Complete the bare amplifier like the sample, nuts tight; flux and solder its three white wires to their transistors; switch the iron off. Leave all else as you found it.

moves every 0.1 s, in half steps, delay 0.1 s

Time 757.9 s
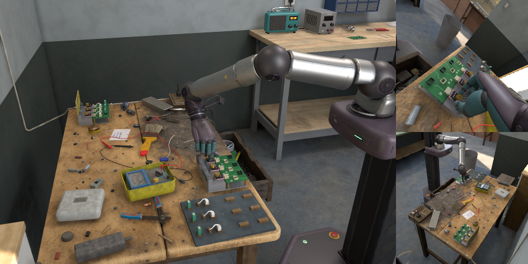C528 R505664520500600500537500407008t516531624i515563626m507545571r490542563l478541557e552572496

R503500500r500499501
R503502497r500500501l500499501
R504502495
hold
Rl501499501
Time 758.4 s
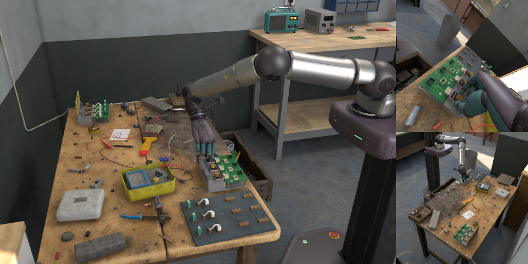C528 R505665520500600500537500407009t515530624i516563625m507544574r490540566l478540559e552572495

hold
hold
Rt500505500i500497500
hold
Rt500505500i500497500
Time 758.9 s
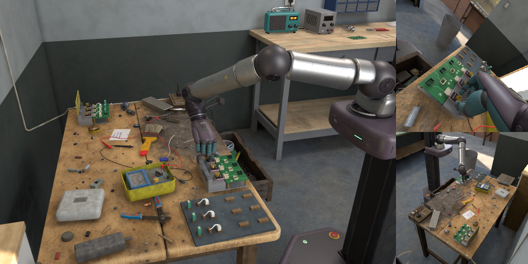C528 R506665520500600500537500407006t515532625i516562625m507544574r490540566l479539560e552572495

Rt499499500i500496501
hold
Ri501495500
Rt501505499i501496499
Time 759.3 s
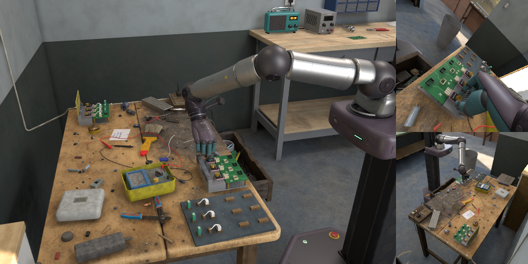C528 R506665520500600500537500407005t515531625i516559626m507544574r490540566l479539560e552572495

Rt501510498i501492497m500499498r500500498l500501498
Rt501514496i502489495m500500497r500500497l500500497
Ri502488495m500500497l501500497
Rt501513496m500500497r500500497l501500497
Rm500500497r500500497
